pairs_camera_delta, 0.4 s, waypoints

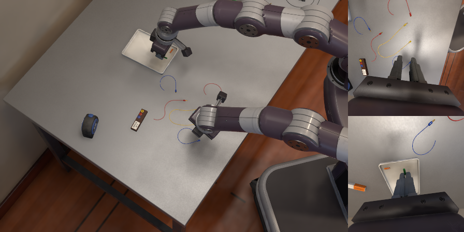R -45 -213 1754, -15 34 93, -46 81 -37, 4. L 91 33 1630, -4 12 99, 75 66 -5, 23. Camera 1590, 0 -39 -92

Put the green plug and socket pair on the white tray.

R: position x=-4 y=+4 z=+26 rotation rx=+2.9 ry=+0.3 rz=+3.7 grip=-4 | L: position x=-11 y=+30 z=+20 rotation rx=-18.3 ry=-0.1 rz=+29.4
